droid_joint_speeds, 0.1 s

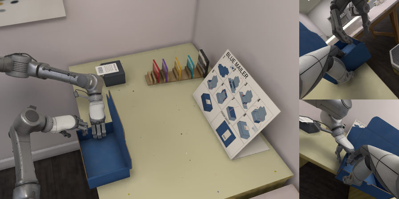R joints 32 9 -74 109 -17 -94 85, 495 108 92, 22 14 -97, 98 -2 22, 46, tips 13 19 134, 24 80 136, 6 83 135, -11 83 131. L joints 35 38 -41 88 95 -66 -66, 585 128 19, -3 -23 -97, 11 97 -23, 16, tips 16 -36 132, 25 -69 135, 7 -67 133, -11 -67 130. Torso joints 795. Base. Camera 534 -736 1074, 23 67 -71, 95 -32 1

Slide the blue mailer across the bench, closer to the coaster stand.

[0.04, 0.38, 0.26, 0.44, 0.55, -0.12, -0.39, 0.70, 0.006, 0.038, 0.000, -0.002, -0.021, -0.001, 0.000, -0.034, 0.000, 0.000, -0.034, 0.000, 0.00, 0.00, 0.00, -0.01, 0.01, 0.00, -0.01, 0.79, 0.000, 0.000, 0.000, 0.000, 0.000, 0.000, 0.000, 0.000, 0.000, 0.000, -0.010, 0.004, -0.001, 0.000, 0.000, 0.00]
